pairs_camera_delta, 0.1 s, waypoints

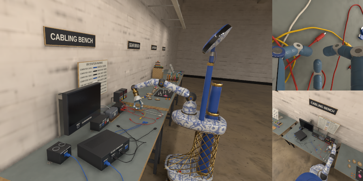R 47 204 1861, 28 94 -22, -44 -8 -90, 24, tips 0 -20 132, 18 10 133, -17 10 133. Base. Camera 702, 6 -97 -24

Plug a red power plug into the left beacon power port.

position x=+0 y=+3 z=+0 rotation rx=+0.3 ry=+0.7 rz=+0.1 grip=+1 index index_x=+0 index_y=+0 index_z=+0 middle middle_x=+0 middle_y=-1 middle_z=+0 | base forward=+0 left=+0 turn_left=+0.0
